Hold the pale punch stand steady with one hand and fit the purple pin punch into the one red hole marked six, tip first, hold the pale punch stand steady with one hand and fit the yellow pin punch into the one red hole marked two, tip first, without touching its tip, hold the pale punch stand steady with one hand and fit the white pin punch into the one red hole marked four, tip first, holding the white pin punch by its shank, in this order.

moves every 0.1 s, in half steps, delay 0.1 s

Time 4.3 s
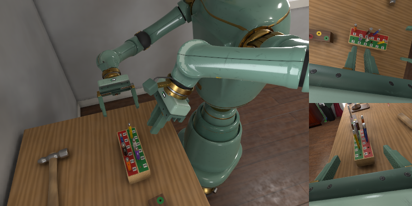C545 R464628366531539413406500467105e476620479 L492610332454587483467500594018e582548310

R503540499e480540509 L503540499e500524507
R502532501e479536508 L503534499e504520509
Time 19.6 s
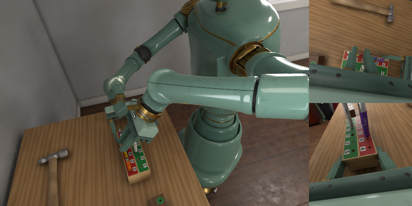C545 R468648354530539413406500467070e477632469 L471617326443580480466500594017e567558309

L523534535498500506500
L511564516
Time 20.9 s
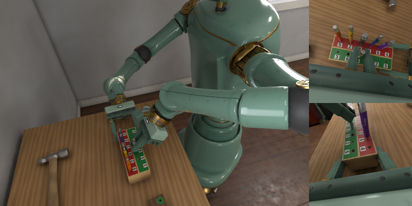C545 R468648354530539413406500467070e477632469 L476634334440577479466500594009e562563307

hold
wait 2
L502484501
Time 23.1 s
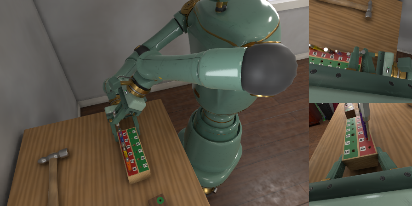C545 R468648354530539413406500467070e477632469 L461622351440577479466500594009e545552319

hold
hold
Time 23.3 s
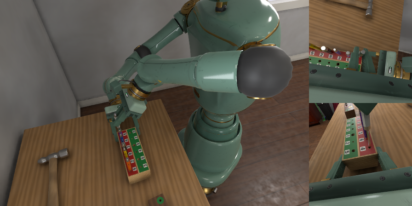C545 R468648354530539413406500467070e477632469 L461624351440577479466500594009e543553319

hold
L502500501
hold
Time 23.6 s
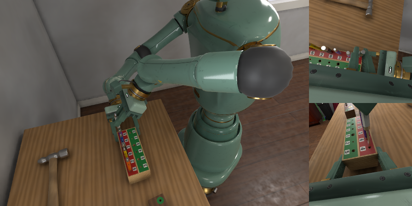C545 R468648354530539413406500467070e477632469 L461624351440577479466500594009e543553319

L502504501
L502508501
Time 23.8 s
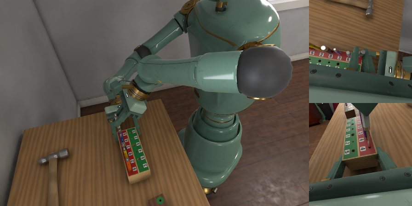C545 R468648354530539413406500467070e477632469 L461625351440577479466500594009e543553319

L502510501
L502508501
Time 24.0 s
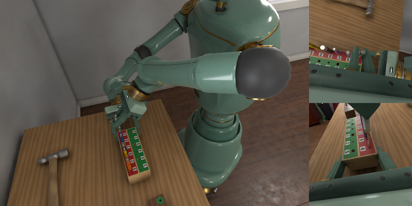C545 R468648354530539413406500467070e477632469 L461626351440577479466500594009e543553319

L502504501
hold
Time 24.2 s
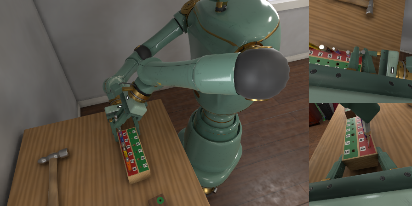C545 R468648354530539413406500467070e477632469 L461627351440577479466500594009e542554319

hold
L502508501
L502516501
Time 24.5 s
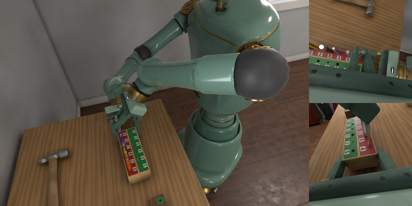C545 R468648354530539413406500467070e477632469 L461627351440577479466500594009e542554319

L502524501
L502526501
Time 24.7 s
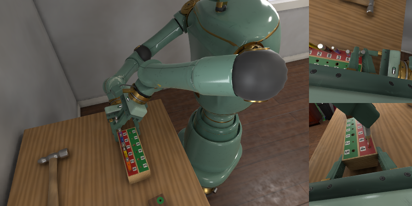C545 R468648354530539413406500467070e477632469 L461629351440577479466500594009e541555319

L502526501
L502520501e490516496
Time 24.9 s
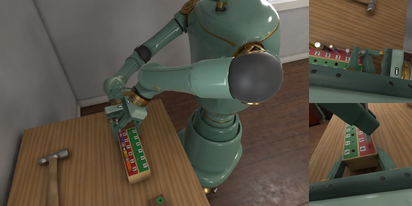C545 R468648354530539413406500467070e477632469 L461632351440577479466500594009e540556319

L502510501
L503502499
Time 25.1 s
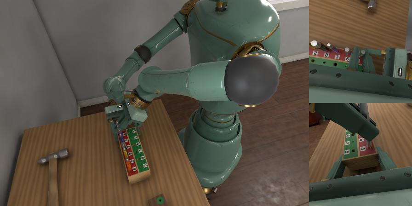C545 R468648354530539413406500467070e477632469 L461634351440577479466500594009e539557319

hold
hold
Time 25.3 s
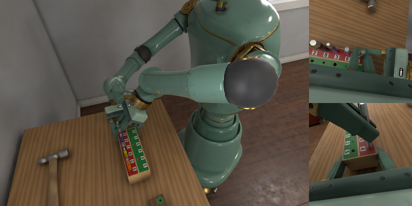C545 R468648354530539413406500467070e477632469 L461634351439577479466500594009e539558318

R500498500500500500530 L502500501498500499510
L502500501498500499506
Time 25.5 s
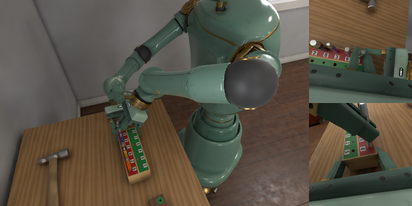C545 R468648354530539413406500467071e477632469 L461634351439577479466500594009e539558318

hold
R502500501
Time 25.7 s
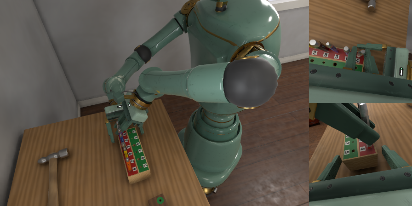C545 R468648354530539413406500467100e477631469 L461634351440577478467500594015e539558318

R498498506 L501490498
R496494514 L500476500
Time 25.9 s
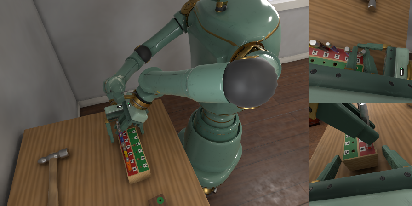C545 R468648354530539413406500467100e477632469 L461634351440577478466500594015e539557318

R493488522 L502456501
R491486530 L502438501
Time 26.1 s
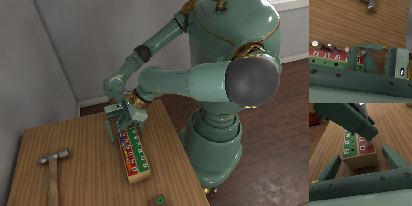C545 R467647355530539413405500467100e476631470 L461632351440577478467500594015e540557319

R489482536 L503426502e531470503
R488478537 L506422502e534472502
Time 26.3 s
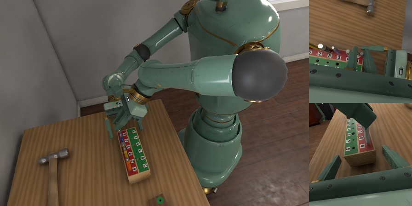C545 R466645359530539413405500467100e475631475 L461624351440577478467500594015e544552319

R488472537 L527434503
R488464537 L557454510
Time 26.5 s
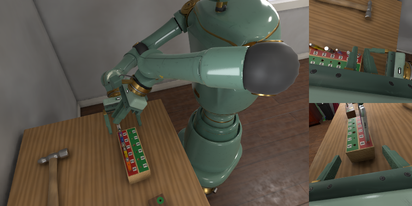C545 R464643363530539413405500467100e473631479 L462616351439577479467500594015e549549319

R489462536 L579474514
R489464533 L581484513
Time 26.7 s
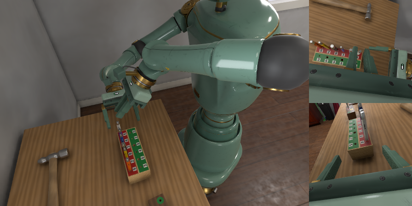C545 R463639367530539413405500467100e472629482 L469612352439577479467500594015e555547318

R490470527 L571488511e546502487
R493478519 L553492510
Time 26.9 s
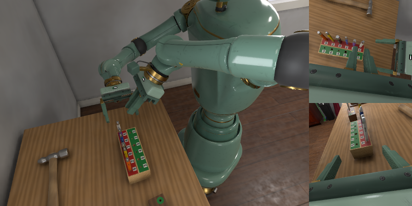C545 R462636370530539413405500467100e470628485 L477611354439577479467500594015e561547316

R495486511 L533496507
hold
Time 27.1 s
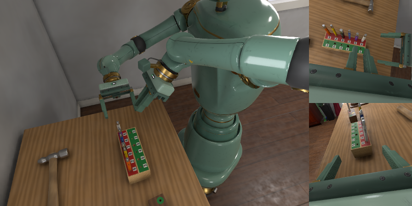C545 R461634372530539413405500467100e470627486 L482610355439577479467500594015e563547316

hold
hold
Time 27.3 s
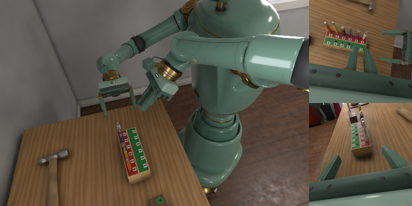C545 R461633372530539413406500467100e470627486 L483610355439577479467500594015e563547316

R502498501
hold
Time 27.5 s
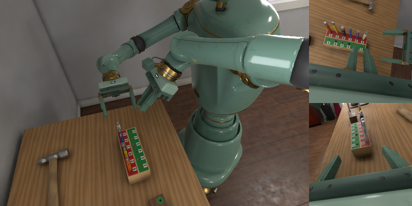C545 R461633372530539413406500467100e470627486 L483610355440577479467500594015e563547316

hold
hold
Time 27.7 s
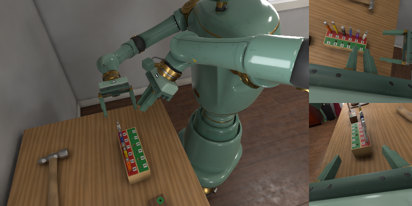C545 R461633372530539413406500467100e470627486 L483610355440577479467500594015e563547316

hold
hold
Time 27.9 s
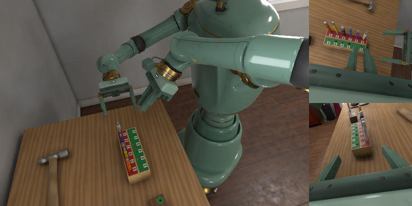C545 R461633372530539413406500467100e470627486 L483610355440577479467500594015e563547316

hold
hold
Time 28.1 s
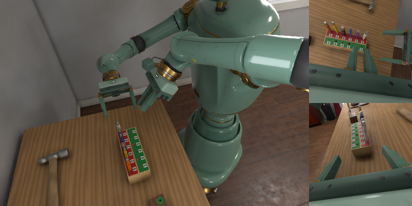C545 R461633372530539413406500467100e470627486 L483610355440577479467500594015e563547316

done
